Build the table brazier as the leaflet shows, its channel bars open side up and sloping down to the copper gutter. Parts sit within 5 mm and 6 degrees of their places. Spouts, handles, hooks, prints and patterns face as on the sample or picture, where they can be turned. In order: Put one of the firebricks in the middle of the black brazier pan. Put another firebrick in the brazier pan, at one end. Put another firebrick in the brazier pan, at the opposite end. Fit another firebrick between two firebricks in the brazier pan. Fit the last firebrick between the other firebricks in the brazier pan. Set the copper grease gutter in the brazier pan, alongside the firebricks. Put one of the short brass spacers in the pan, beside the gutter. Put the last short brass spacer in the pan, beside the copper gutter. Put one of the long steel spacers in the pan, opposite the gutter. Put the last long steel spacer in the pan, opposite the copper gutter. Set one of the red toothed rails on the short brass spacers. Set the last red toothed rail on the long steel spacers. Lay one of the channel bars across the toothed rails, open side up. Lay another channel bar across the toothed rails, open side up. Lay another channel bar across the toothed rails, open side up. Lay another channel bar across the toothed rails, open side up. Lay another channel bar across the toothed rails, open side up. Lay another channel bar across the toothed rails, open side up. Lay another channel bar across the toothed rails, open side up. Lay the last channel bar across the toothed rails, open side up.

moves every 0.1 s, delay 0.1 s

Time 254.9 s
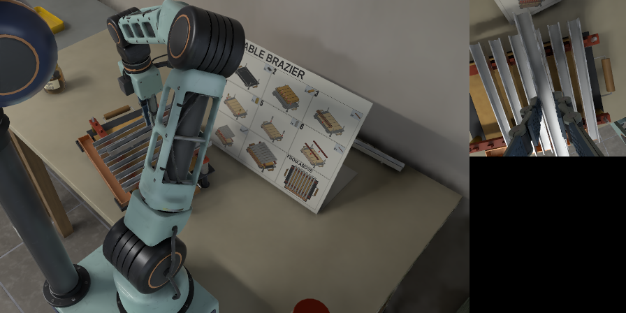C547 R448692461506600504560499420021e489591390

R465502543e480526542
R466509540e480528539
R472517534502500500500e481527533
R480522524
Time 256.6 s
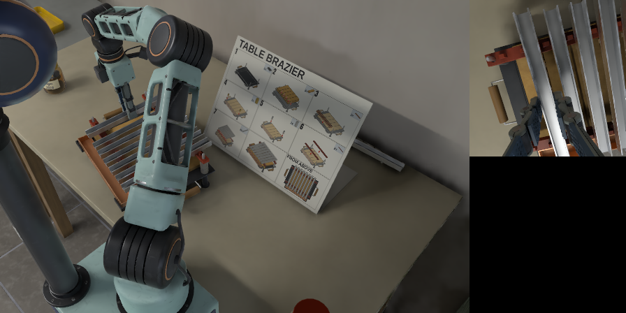C547 R427705486506600505559501419021e476611417

R500504500
R500504500
R500505500
R500505499
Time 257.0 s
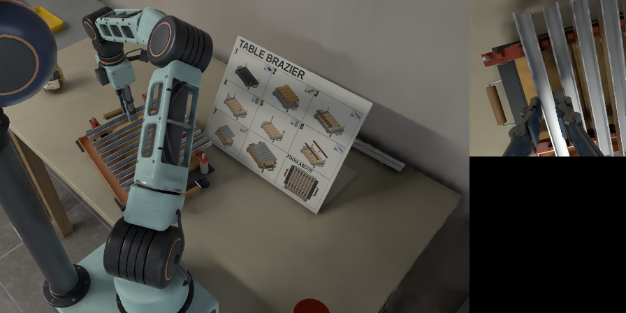C547 R427707486506600505559501419021e476611418

R501504499
R500503500500500500500
hold
R500500500
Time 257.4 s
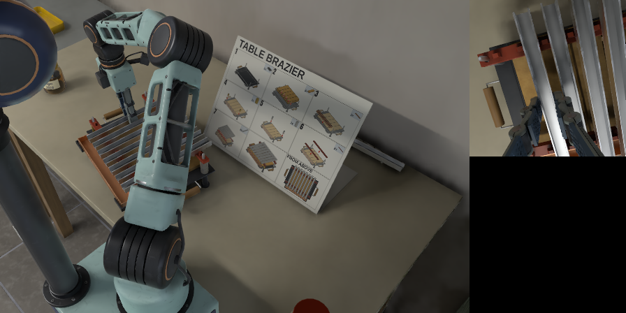C547 R427709486506600505559501419021e476612418

hold
hold
R500500500500500500510
R500500500500500500504
hold
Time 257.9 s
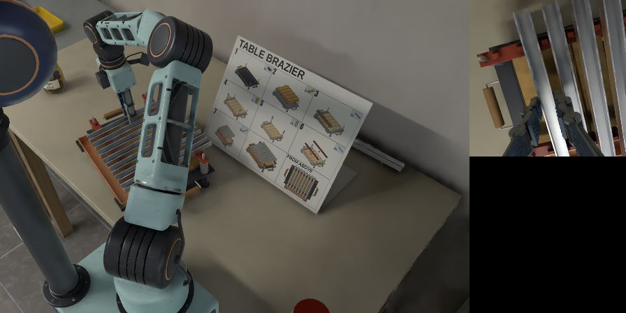C547 R427709486506600505559501419022e476612418

R500500500
hold
hold
hold
R500493500
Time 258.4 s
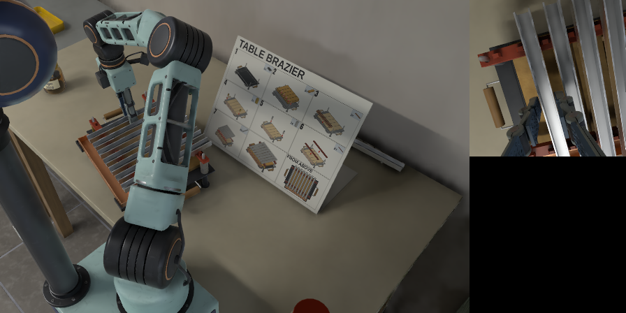C547 R427709486506600505559501419025e476612418

R501485499
R509481496
R520481491500500500508e515487486
R533485485e524483479
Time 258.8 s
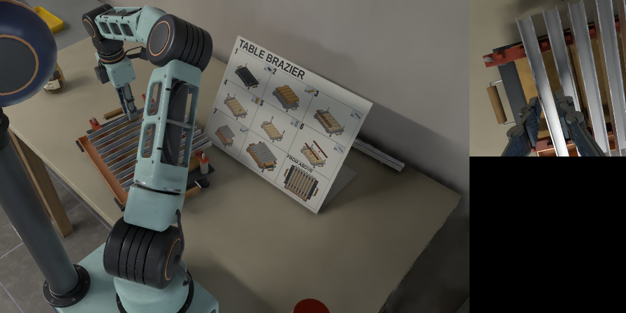C547 R429704486506600505559501419025e477609416

R543490480e528481473
R546493479500497500500e528481470
R548494478500495500500e528482467
R548495478501491500500e527483465
